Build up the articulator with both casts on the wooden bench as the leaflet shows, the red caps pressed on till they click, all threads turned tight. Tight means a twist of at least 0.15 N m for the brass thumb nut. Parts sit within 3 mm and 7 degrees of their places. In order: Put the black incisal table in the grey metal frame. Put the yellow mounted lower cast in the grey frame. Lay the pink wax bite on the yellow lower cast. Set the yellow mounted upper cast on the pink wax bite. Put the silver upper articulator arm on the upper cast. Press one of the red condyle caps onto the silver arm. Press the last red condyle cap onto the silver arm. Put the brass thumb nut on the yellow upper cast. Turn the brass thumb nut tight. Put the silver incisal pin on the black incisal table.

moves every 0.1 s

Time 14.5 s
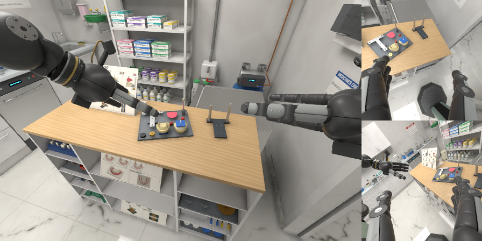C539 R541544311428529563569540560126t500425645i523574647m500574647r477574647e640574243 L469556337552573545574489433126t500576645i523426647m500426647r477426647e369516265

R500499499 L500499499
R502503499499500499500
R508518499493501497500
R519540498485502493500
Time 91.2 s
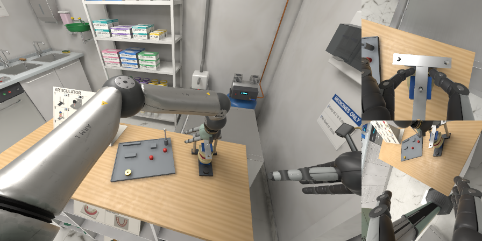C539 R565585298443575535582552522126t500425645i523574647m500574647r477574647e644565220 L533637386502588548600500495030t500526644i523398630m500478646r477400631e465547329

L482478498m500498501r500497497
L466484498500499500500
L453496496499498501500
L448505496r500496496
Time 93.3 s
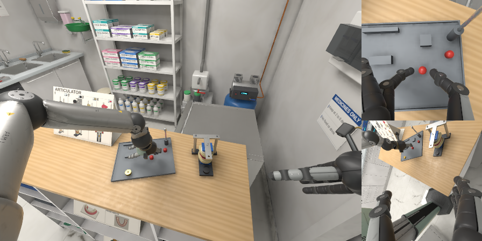C539 R566584298443575535582552522126t500425645i523574647m500574647r477574647e645565220 L461659382497590544600503503032t500526645i523397629m500476646r477400631e405554324

hold
L500499500
hold
L500500499
hold
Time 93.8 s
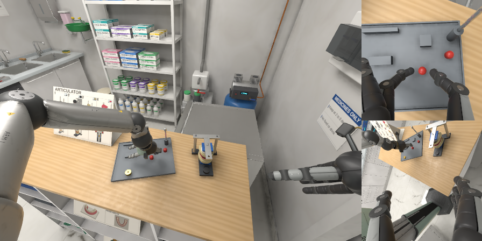C539 R566584298443575535582552522126t500425645i523574647m500574647r477574647e645565220 L461659382496590544600503503032t500526645i523397629m500476646r477400631e405554324

hold
hold
L500501499
L500503499500499500500
L500507499
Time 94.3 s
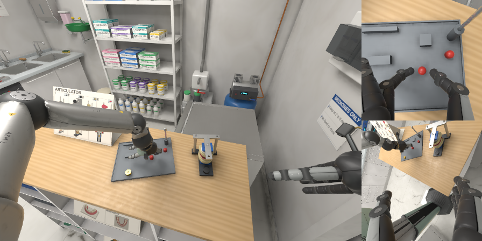C539 R566584298443575535582552522126t500425645i523574647m500574647r477574647e645565220 L461660382496590544600503503032t500526645i523397629m500476646r477400631e406555324

L501511499
L500512499
L500512499500500500500t500499500m500501500r500498498
L499509499t500496500m500505500
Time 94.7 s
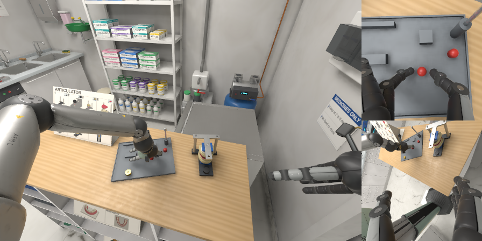C539 R566584298443575535582552522126t500425645i523574647m500574647r477574647e645565220 L461665382496590544600503504032t500526645i523397629m500476646r477400632e408558325

L499505499
Lt500496500m500505500r500497497
Lt500496500
Lt500496500m500504500
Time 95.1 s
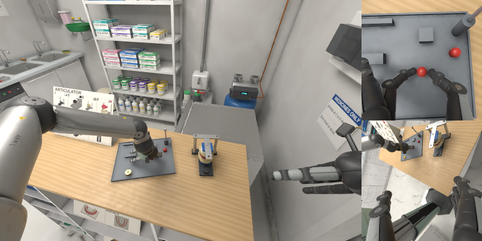C539 R566584298443575535582552522126t500425645i523574647m500574647r477574647e645565220 L461667382496590544600503504022t500522645i523397629m500482647r477401632e408558325

Lt500496500m500505500
Lt500496500m500505500
Lt500497499m500505498
Lt500492497i500503503m500513494r500499499
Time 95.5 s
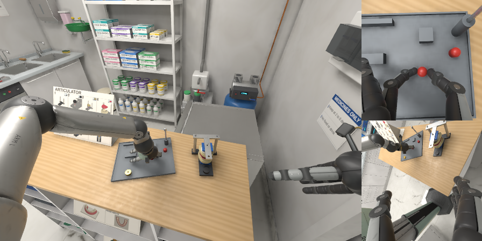C539 R566584298443575535582552522126t500425645i523574647m500574647r477574647e645565220 L461667382496590544600503504018t500520645i523397629m500484647r477401633e408558325

Lt500486494i500507506m500521490r500502502
Lt500490496m500514494r500505504
L500497499t500494498i500507505m500508497r500506505
L500493499i500506505r500506504
